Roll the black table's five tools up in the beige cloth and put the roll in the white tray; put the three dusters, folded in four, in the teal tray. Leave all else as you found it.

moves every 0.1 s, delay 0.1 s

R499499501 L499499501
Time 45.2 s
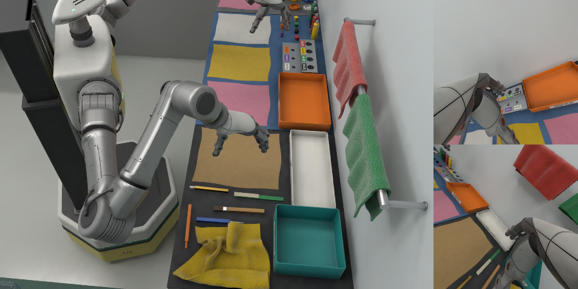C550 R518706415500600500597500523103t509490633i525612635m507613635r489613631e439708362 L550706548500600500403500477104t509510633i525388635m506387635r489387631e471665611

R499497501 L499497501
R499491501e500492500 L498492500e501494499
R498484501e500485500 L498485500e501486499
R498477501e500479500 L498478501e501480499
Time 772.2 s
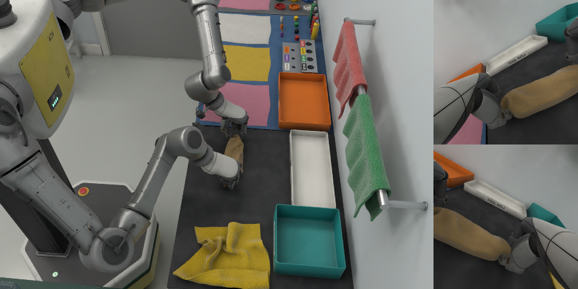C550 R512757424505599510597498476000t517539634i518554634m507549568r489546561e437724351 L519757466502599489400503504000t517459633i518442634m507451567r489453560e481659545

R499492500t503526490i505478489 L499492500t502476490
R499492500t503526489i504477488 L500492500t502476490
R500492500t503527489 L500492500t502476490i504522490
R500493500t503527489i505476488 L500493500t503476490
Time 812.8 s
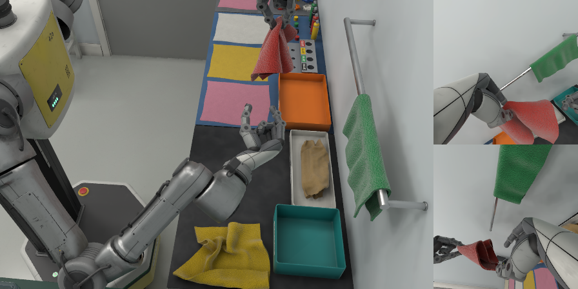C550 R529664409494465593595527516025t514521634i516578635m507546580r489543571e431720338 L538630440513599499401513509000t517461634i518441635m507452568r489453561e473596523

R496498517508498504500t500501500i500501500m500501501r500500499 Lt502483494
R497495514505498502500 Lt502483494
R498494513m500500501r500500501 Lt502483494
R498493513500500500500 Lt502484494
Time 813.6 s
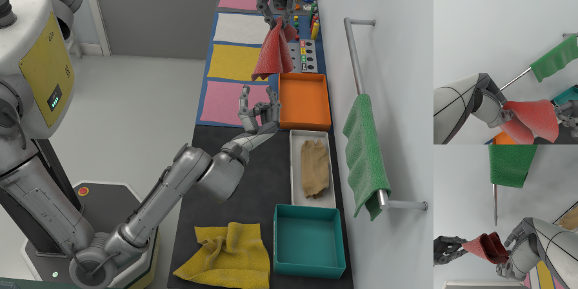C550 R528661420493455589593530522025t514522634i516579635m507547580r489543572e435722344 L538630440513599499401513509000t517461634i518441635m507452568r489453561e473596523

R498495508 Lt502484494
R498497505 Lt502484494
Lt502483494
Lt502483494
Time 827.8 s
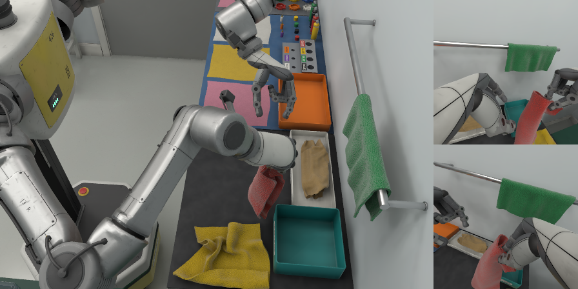C550 R534678383503593538600500491000t517539635i518556636m507549568r489547560e444669315 L537674416494578437400500509028t513480634i516419635m507453580r489457571e484632533

Rt503525490 L499495500502500500500
Rt503525490
Rt503525491
Rt503526491
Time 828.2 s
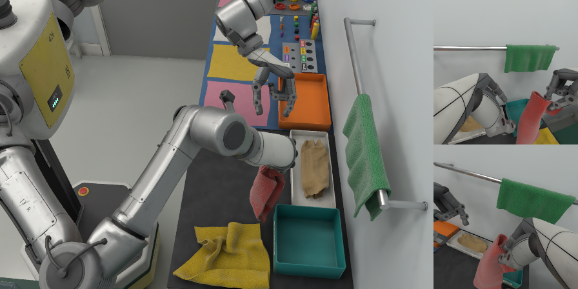C550 R534678383503593538600500491000t517539635i518556636m507549568r489547560e444669315 L537673416494579439400500509028t513480634i516419635m507453580r489457571e485631532

Rt503526491 L498499501
Rt503525490
Rt503525490
Rt503525490
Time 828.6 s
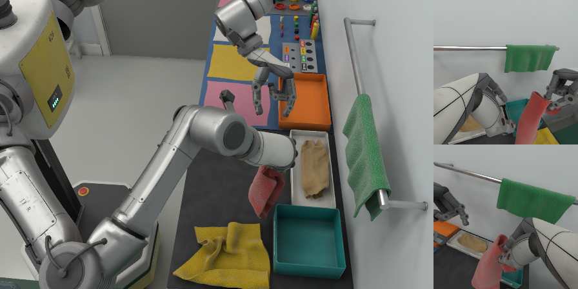C550 R534678383503593538600500491000t517540635i518556636m507549568r489547560e444669315 L537673416494579439400500509028t513480634i516419635m507453580r489457571e485631532

Rt503525490
Rt503525490
Rt503525490
Rt503525491
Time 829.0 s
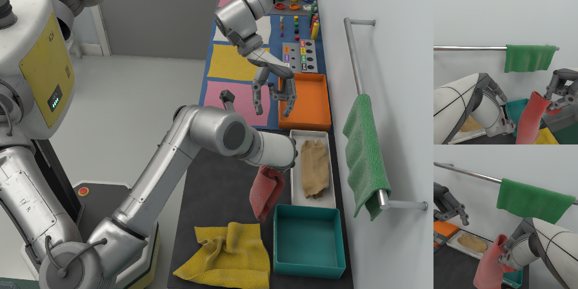C550 R534678383503593538600500491000t517539635i518556636m507549568r489547560e444669315 L537673416494579439400500509028t513480634i516419635m507453580r489457571e485631532

Rt503525491
Rt503525491
Rt503526490
Rt503525490
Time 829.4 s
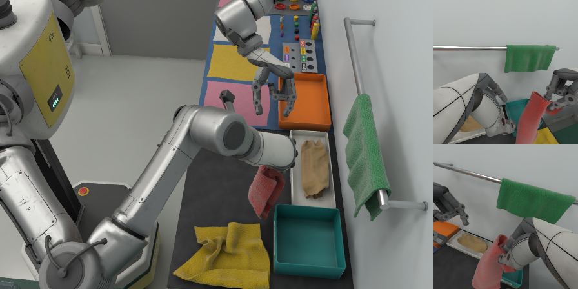C550 R534678383503593538600500491000t517539635i518556636m507549568r489547560e444669315 L537673416494579439400500509028t513480634i516419635m507453580r489457571e485631532

Rt503525490
Rt503525490
Rt503525491
Rt503526491
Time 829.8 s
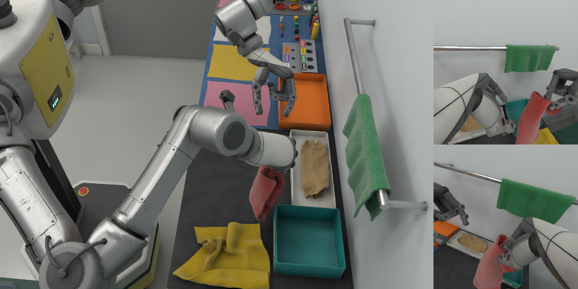C550 R534678383503593538600500491000t517539635i518556636m507549568r489547560e444669315 L537673416494579439400500509028t513480634i516419635m507453580r489457571e485631532

Rt503526491
Rt503525490
Rt503525490
Rt503525490
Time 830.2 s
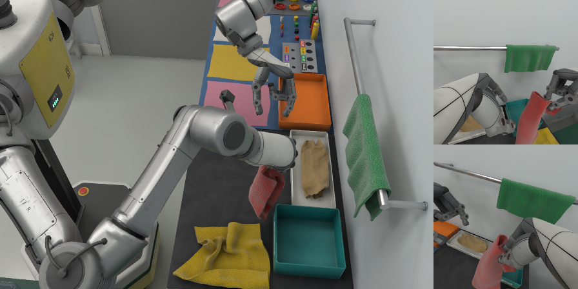C550 R534678383503593538600500491000t517540635i518556636m507549568r489547560e444669315 L537673416494579439400500509028t513480634i516419635m507453580r489457571e485631532

Rt503525490
R499499501500499500500t503525490 Lt500502500i500498500
R499499501500498500500t503525490 L499499500t500503500i500497500
R499499501500496499500t503525491 L500498499500502500500
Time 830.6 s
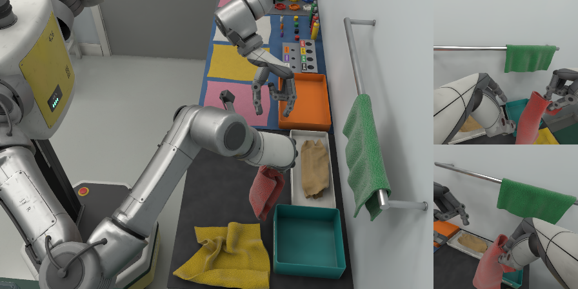C550 R534678383503593538600500493000t517539635i518556636m507549568r489547560e444669315 L537673416494579439400500509031t513482634i516417635m507453580r489457571e485631531

R498499501500493498500t503525491 L501496497500504500500
R499499501500490497500t503525491 L503496495500505499500
R499498501500488497500t503526490 L503496494501506499500
R499498501501487497500t503525490 L503496494501507500500
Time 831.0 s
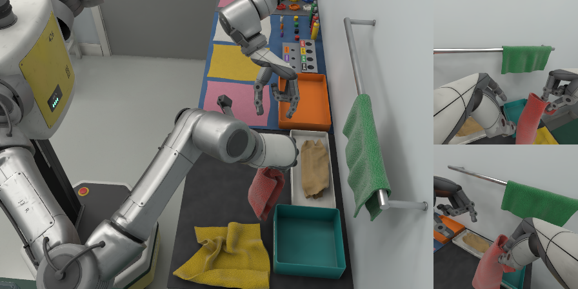C550 R534678384501593538600497506000t517540635i518556636m507549568r489547560e443670314 L539672414490579440401500516032t513483634i516416635m507453580r489457571e485633529

R499499501501487497500t503525490 L503495493500507500500
R499499501500487496500t503525490 L503495493500506499500
R499499501500487496500t503525491 L502496494500506499500
R499498500500487497500t503525491 L502496494500506500500
